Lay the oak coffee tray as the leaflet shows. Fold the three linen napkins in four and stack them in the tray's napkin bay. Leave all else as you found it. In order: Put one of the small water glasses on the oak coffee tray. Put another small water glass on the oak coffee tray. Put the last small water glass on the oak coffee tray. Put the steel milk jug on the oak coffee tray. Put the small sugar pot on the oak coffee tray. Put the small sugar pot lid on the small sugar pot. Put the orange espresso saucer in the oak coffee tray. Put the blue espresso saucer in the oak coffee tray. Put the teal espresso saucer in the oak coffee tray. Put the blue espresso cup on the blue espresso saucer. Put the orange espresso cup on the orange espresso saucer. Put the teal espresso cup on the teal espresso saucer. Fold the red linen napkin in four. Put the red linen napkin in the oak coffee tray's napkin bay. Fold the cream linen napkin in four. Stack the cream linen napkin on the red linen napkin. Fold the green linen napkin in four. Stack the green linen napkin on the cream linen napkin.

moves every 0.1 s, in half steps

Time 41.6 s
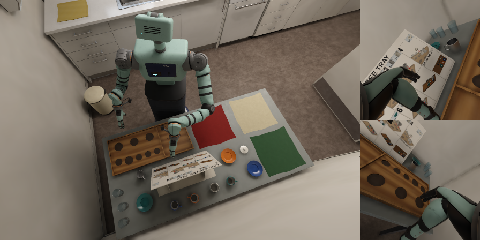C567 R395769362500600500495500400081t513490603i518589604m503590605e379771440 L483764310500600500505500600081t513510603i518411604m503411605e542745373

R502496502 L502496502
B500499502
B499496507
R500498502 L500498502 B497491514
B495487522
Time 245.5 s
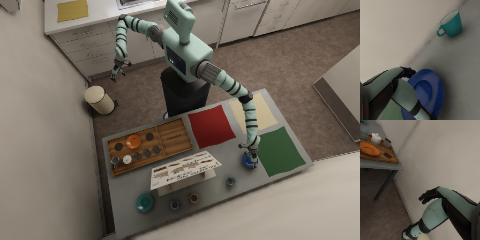C567 R381752444500600499425500434072t513497605i518581605m503582606e395704534 L618802297501600498468502595081t514519598i518403599m503408604e604737390

L491490515500504502500
L486488522502504502500
L479486526502504500500t497497501i499513505m501512502
L476488532500506500500
L471490535500508502500
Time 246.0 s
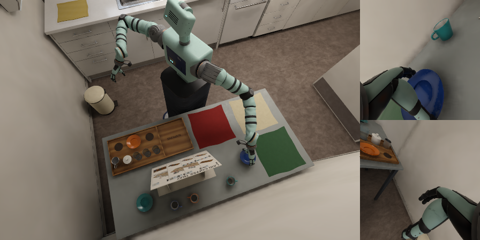C567 R381752444500600499425500434072t513497605i518581605m503582606e395704534 L614800303501600499472501596081t514520598i518403599m503408604e606735396

L461492544500510502500
L456492551500510500500
L456492551502510500500
L456494551502510502500
L456496551502510502500
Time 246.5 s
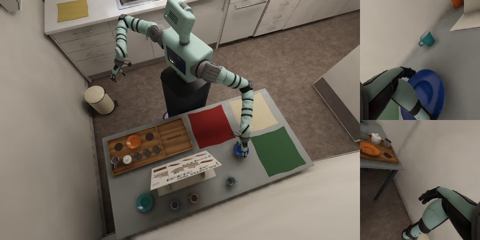C567 R381752444500600499425500434072t513497605i518581605m503582606e395704534 L603799316500600499481501598081t514520598i519403599m503409604e607735410

L456494549502510500500
L456494551500510500500
L453494552500510502500
L452494548502510502500
L451496542502510500500
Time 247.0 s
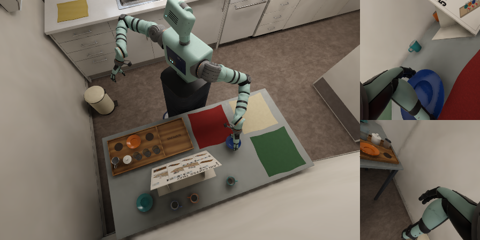C567 R381752444500600499424500434072t513497605i518581605m503582606e395704534 L590798330500600499490501600081t514520598i519403599m503409604e606735422

L447496535502512500500
L441494530502512500500
L439494521500510500500
L438494515500510502500
L435492512502512502500
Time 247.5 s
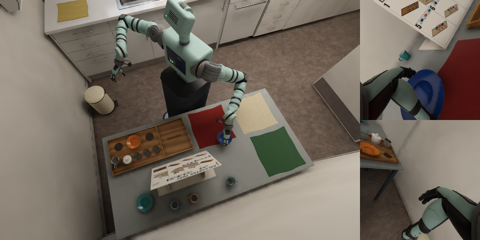C567 R381752444500600499425500434072t513497605i518581605m503582606e395704534 L574797337500600499501501600081t514520598i519403599m503409604e602738428

L431492509502512500500
L433494508500512500500
L435494508500510502500t498496501i498514504m502512502
L435494510502510500500
L435492510502512500500
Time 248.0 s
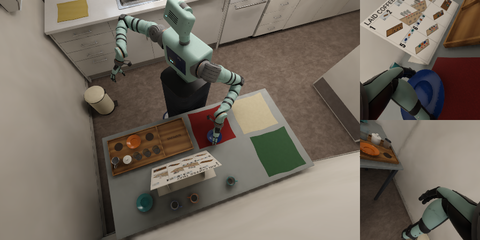C567 R381752444500600499425500434072t513497605i518581605m503582606e395704534 L556796340500600500511500599081t514520598i518404599m504409604e598745426

L433492508500512502500
L433492508500512500500
L433492510502512500500
L435494510502510500500
L435494510500510500500
